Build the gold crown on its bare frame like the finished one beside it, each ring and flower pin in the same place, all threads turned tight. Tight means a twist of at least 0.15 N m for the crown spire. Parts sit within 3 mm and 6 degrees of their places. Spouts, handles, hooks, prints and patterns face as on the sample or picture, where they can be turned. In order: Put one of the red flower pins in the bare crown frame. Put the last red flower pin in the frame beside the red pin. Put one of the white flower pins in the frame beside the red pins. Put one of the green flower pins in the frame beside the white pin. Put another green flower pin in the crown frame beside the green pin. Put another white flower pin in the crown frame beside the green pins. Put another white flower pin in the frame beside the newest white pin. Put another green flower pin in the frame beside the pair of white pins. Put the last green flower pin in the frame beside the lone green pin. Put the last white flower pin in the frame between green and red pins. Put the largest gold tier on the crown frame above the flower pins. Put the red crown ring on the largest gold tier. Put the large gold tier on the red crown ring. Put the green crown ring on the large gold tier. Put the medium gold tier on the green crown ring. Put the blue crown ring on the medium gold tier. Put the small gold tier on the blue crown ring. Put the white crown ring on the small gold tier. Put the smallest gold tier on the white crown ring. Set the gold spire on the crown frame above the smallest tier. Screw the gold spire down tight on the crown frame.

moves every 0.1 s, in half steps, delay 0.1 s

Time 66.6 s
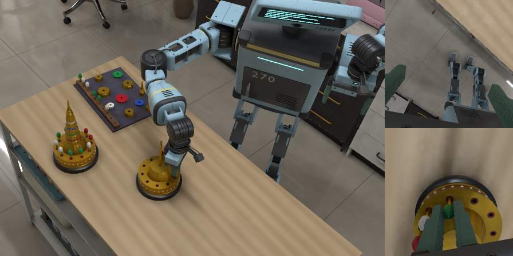C547 R509819496500600500460500408015e485760568 L637736505499600499406500534110e704688542

hold
hold
R500500500500500500511
hold
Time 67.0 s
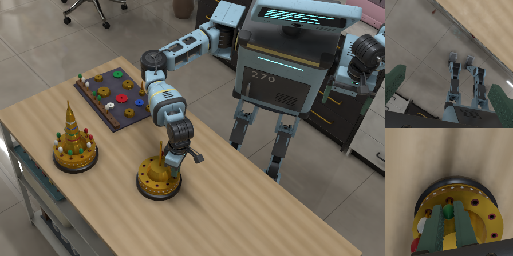C547 R509820496500600500460500408014e485761568 L637736505499600499406500534110e704688542

hold
hold
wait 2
R500484500
R500462500
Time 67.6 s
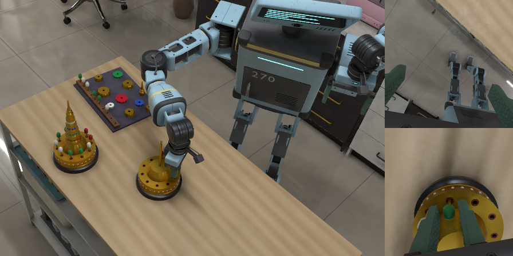C547 R509820496500600500460500408026e485761568 L637736505499600499406500534110e704688542

R502432504
R504414511
R509408529500504500500
R514422551501508498503
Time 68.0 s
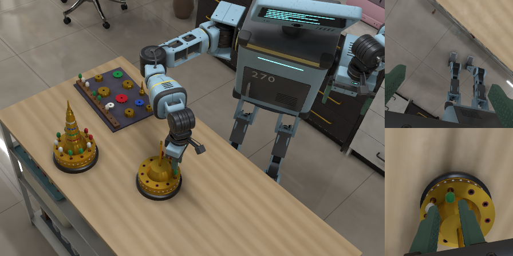C547 R509806497500600500460500408026e484755569 L637736505499600499406500534110e704688542

R511454576501510498500
R505484592500512500500e460490568
R485504598500514500500
R463512592501516498500
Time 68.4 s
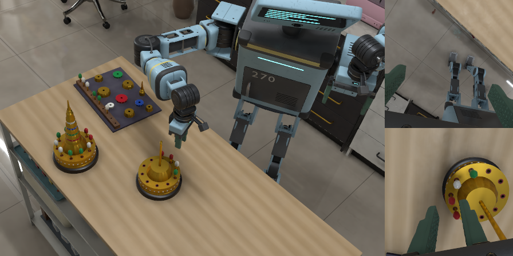C547 R512795512500600499454499411029e477750580 L637736505499600500406500534110e704687542

R444520586501516498500
R433518577501514498500
R427520572503514500500
R427522569502514501500
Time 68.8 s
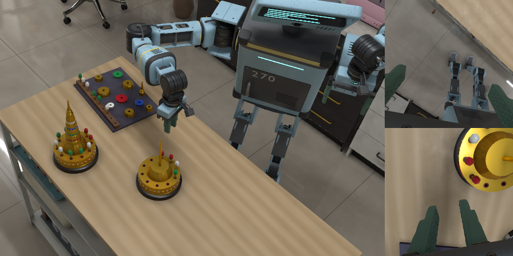C547 R500798531500600499444500417029e469752600 L637736505499600500406500534110e704687542

R426520568500512500500
R423520568501512498500
R424520567500514500500
R424520567500514500500
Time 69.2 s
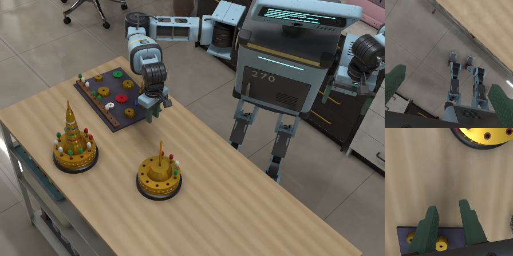C547 R484803546500600500436500423029e466754620 L637736505499600499406500534110e704687542

R423518568500512500500
R424518567500514500500
R424518567500514500500
R424520570502512501500
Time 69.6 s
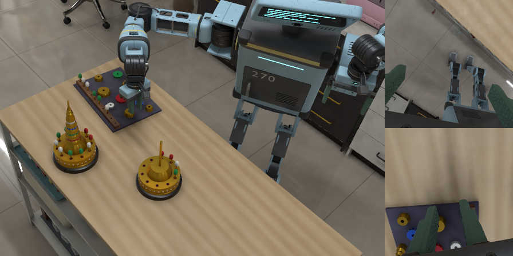C547 R467807561500600500428500430029e468754638 L637736505499600499406500534110e704687542

R424520570502512501500
R424520567500514500500
R424520567500514500500e513502540
R424520567500514500500e513504535
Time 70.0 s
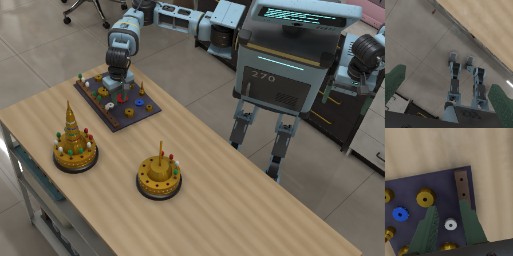C547 R450811576500600500422500438029e471753649 L637736505499600499406500534110e704687542

R426518568499514502500e511502528
R430516563500512503500e509498521
R447516549502508501500
R464510530500506500500
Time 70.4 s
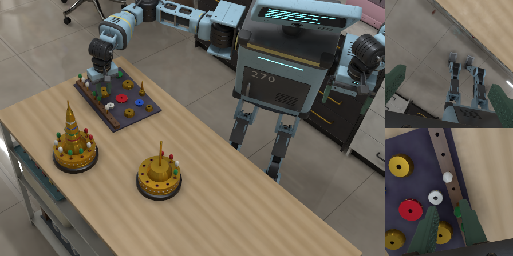C547 R434815590500600500416500446029e474753655 L637736505499600499406500534110e704687542

R483504514
hold
hold
R500500500
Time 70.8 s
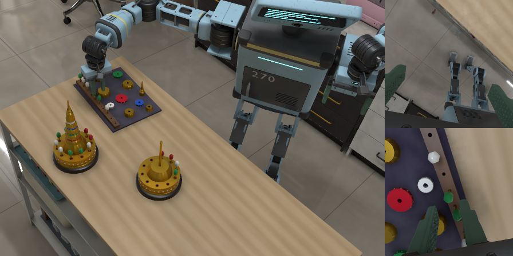C547 R429817595500600500414500448029e474753656 L637736505499600499406500534110e704687542

R500502500
R501512498
R503524497
R501536498
R500544497
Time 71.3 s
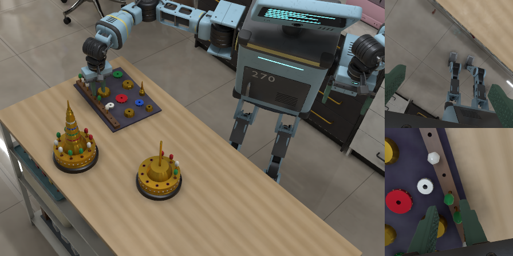C547 R429819594500600500414500448029e474753656 L637736505499600499406500534110e704687542

R500538500
R500522500
R500510500
R500504500502500501500
